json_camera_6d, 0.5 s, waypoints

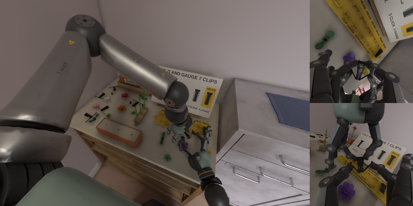R 162 162 579, -22 -70 68, 87 -46 -19, 41, tips 0 -30 145, 23 99 132, 0 28 146, -23 99 132. L 143 127 596, 32 42 85, 84 -55 -4, 17, tips 0 20 144, 23 -77 145, 0 -15 146, -23 -77 146. Base. Head 23 44. Camera 1417, 0 -72 -70
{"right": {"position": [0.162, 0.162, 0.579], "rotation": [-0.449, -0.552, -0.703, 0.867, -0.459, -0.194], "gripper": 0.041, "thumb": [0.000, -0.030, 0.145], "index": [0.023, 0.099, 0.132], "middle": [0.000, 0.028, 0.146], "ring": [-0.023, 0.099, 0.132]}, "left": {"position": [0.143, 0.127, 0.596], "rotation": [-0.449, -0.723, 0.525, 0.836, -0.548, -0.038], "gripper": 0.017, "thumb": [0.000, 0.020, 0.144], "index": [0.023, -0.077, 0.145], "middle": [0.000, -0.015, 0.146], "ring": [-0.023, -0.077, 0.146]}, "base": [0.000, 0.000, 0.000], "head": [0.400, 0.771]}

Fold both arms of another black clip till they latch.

{"right": {"position": [0.160, 0.155, 0.586], "rotation": [-0.449, -0.552, -0.703, 0.867, -0.459, -0.194], "gripper": 0.017, "thumb": [0.000, -0.024, 0.144], "index": [0.023, 0.097, 0.134], "middle": [0.000, 0.020, 0.144], "ring": [-0.023, 0.097, 0.134]}, "left": {"position": [0.143, 0.128, 0.596], "rotation": [-0.449, -0.722, 0.527, 0.836, -0.547, -0.038], "gripper": 0.000, "thumb": [0.000, -0.004, 0.133], "index": [0.023, -0.078, 0.145], "middle": [0.000, 0.020, 0.126], "ring": [-0.023, -0.078, 0.145]}, "base": [0.000, 0.000, 0.000], "head": [0.400, 0.771]}
